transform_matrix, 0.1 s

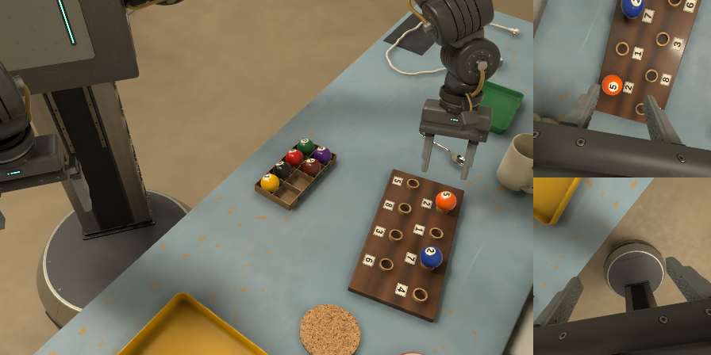R 457 8 994, 0 0 -100, 0 -100 0, 110. L 470 682 898, 28 -8 -96, -61 -78 -12, 58. Camera 965 197 1554, -64 19 -75, 28 96 0
right matrix: 1.000 -0.001 0.001 0.457 -0.001 -1.000 -0.002 0.008 0.001 0.002 -1.000 0.994; gripper: 0.110
left matrix: 0.737 -0.613 0.283 0.470 -0.619 -0.781 -0.080 0.682 0.270 -0.116 -0.956 0.898; gripper: 0.058

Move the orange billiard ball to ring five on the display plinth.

right matrix: 1.000 -0.001 0.000 0.457 -0.001 -1.000 -0.001 0.008 0.000 0.001 -1.000 0.995
left matrix: 0.724 -0.623 0.297 0.473 -0.632 -0.771 -0.078 0.686 0.278 -0.132 -0.952 0.895
